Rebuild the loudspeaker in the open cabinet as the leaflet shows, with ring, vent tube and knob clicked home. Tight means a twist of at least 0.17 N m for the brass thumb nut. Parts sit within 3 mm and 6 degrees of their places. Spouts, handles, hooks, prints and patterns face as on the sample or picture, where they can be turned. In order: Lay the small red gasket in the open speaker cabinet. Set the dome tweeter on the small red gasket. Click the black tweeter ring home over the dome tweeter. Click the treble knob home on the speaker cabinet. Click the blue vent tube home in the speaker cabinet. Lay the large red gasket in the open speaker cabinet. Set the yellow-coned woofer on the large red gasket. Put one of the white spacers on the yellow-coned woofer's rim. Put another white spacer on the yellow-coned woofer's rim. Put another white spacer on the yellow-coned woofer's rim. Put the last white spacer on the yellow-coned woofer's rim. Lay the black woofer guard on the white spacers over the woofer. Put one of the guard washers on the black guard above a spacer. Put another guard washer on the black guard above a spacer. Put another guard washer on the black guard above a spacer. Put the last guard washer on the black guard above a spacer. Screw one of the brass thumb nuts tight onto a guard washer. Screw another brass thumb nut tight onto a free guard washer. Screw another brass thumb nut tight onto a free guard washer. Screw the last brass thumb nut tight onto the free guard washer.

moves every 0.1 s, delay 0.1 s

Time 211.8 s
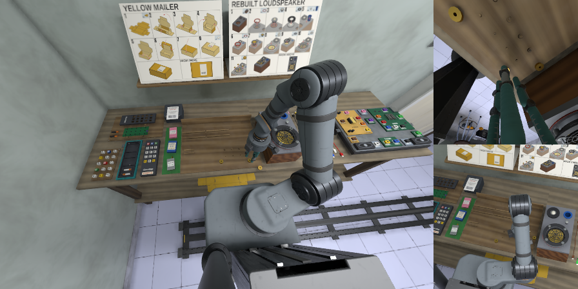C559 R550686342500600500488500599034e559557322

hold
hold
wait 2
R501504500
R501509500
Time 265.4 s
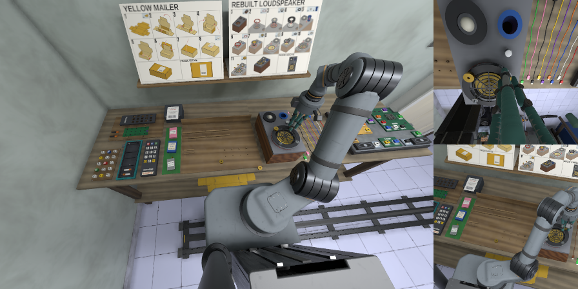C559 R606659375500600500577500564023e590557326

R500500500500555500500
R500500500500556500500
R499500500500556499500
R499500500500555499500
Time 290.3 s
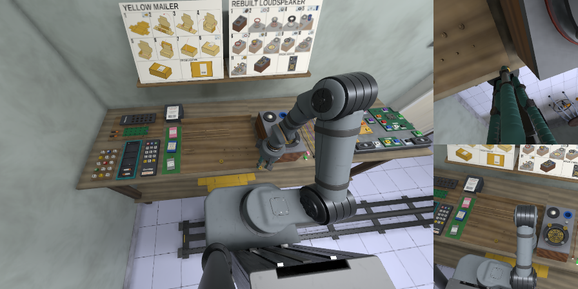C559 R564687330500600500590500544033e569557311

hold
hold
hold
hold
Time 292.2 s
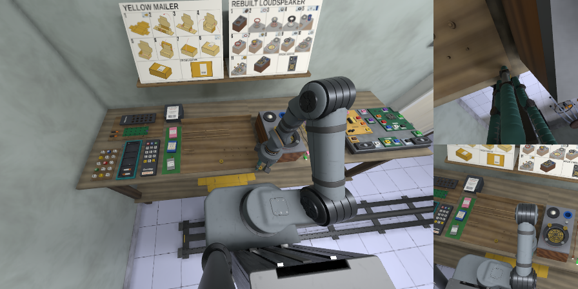C559 R564696330500600500590500544033e567564319

hold
hold
R500499500500500500481
hold
hold
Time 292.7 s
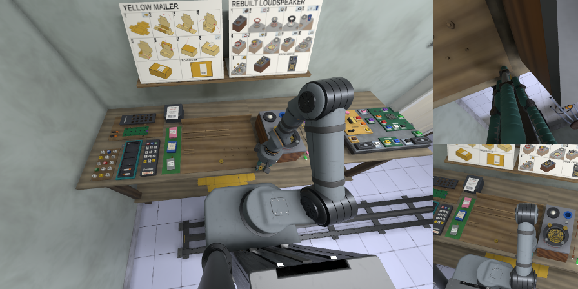C559 R564696331500600500590500543031e567565319

hold
hold
hold
hold
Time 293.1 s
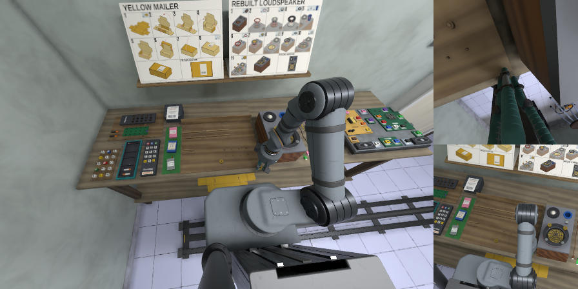C559 R564696330500600500590500544023e567565319

hold
hold
hold
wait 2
R500494500
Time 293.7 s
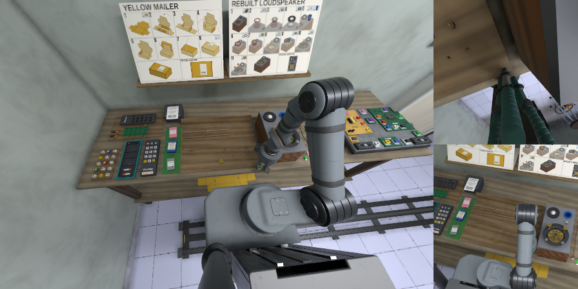C559 R564696331500600500590500544023e567565319

R500486500e503489486
R500472500e506479476
R501460500500499500500
R502451501499497500500
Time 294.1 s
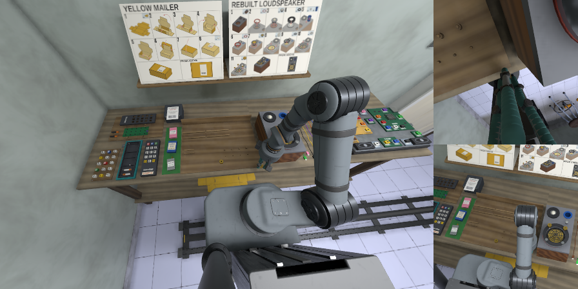C559 R564685331500600501590500544023e569557310

R503447503499494500500
R505446506499488500500
R509446509500481500500
R514451513499470499500
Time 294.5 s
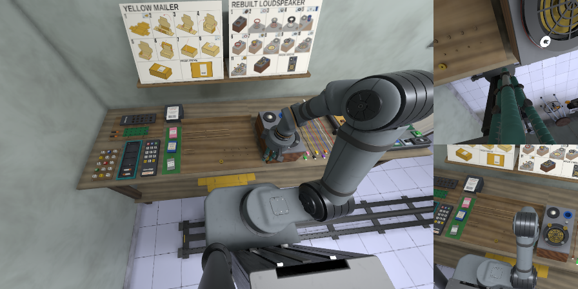C559 R566665332499600501583500556023e574547297

R518457517499459499500
R521467520499453500500
R523477521500450500500
R523489521500449499500
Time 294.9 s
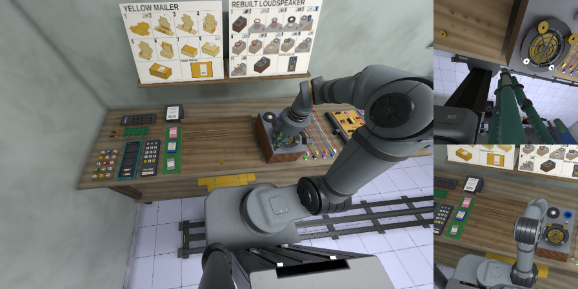C559 R574648339499600500537501593023e578543289

R522497521500450499500
R519504519500457500500
R516508515500464500500
R512511510501474500500
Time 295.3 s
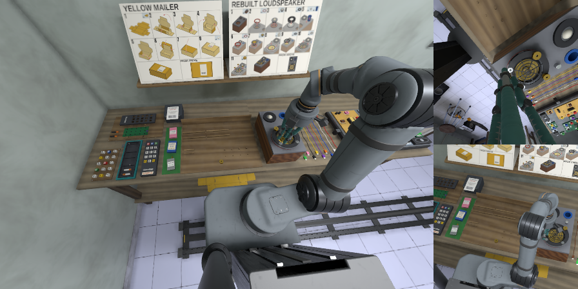C559 R583648348499600499463501593023e580546297

R507512506501483499500
R504511503501492499500
R501509501501497500500
R500508500
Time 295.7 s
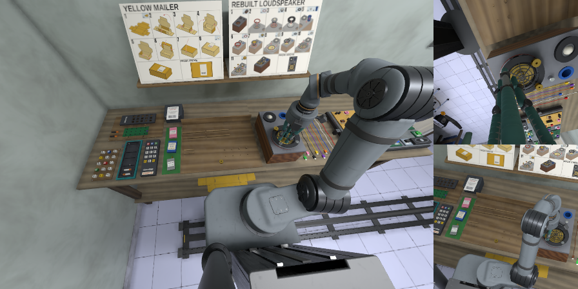C559 R585653350500600500449500586023e581547300

R500507500500500500500
R500504500
hold
hold
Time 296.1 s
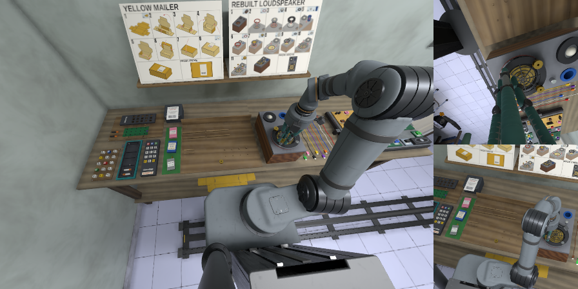C559 R585655350500600500449500586023e581547301

hold
hold
hold
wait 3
R500501500500500498500
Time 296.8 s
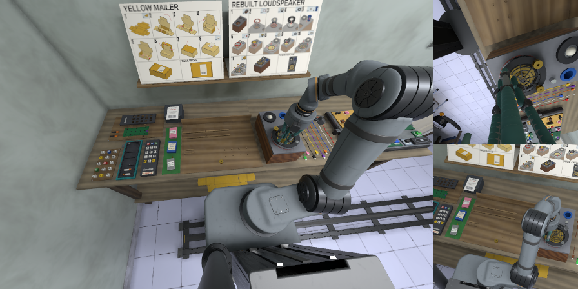C559 R585654350500600500449500586023e581547302

R500502500501500495500
R500503500501500493500
R499504499501500494500
R500505500501500496500
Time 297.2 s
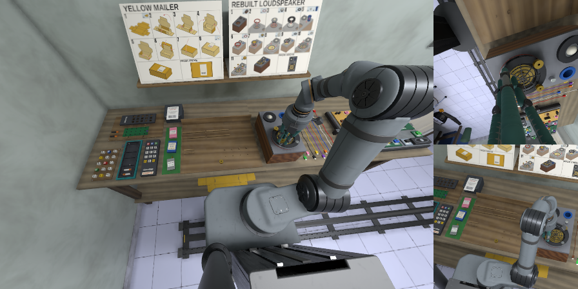C559 R585656350508600501449503586023e579547302

R500505500
R500505499e501504500
R500500500
hold
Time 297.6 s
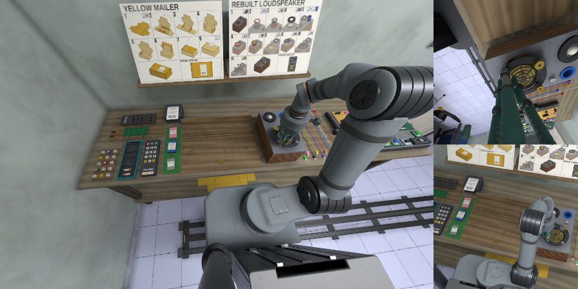C559 R585657350510600502449503586023e579548302

hold
hold
hold
hold
R500497499
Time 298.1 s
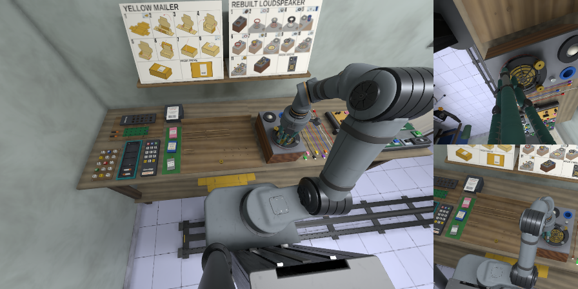C559 R585657350509600502449503586023e579548302

R500495499
hold
hold
hold
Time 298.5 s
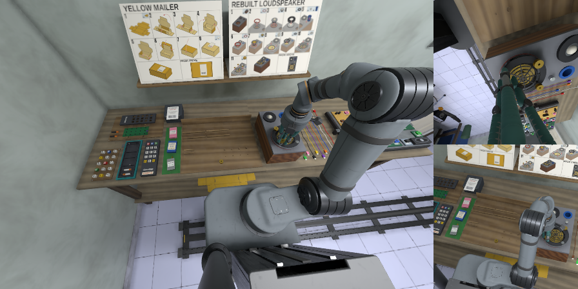C559 R585655350509600502449503586023e579547301

hold
hold
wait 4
R500501500499500501500
R500502501498500502500
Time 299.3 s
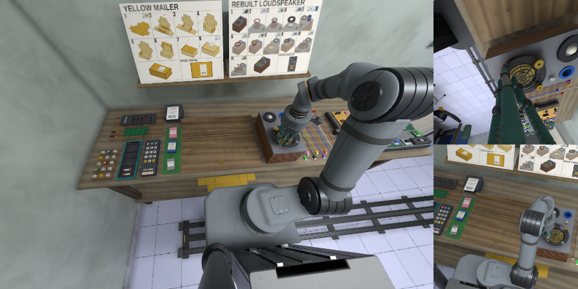C559 R585655350509600502449503586023e579548301

R500503501497500502500
R500504500
R500505499
R500505499
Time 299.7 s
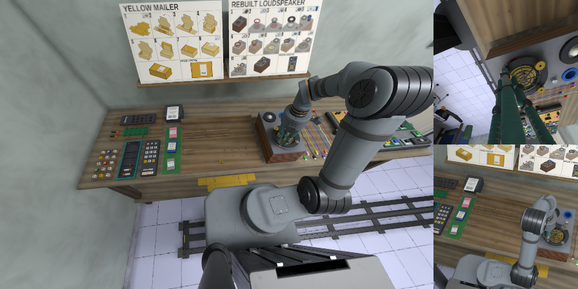C559 R585657350507600498449505586023e580548303

R500505500
R500500500
R500500501
hold
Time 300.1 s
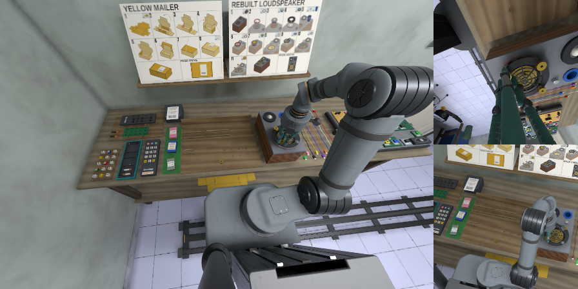C559 R585658349507600499449505586023e580549303

hold
hold
hold
R500500501500500500511
hold
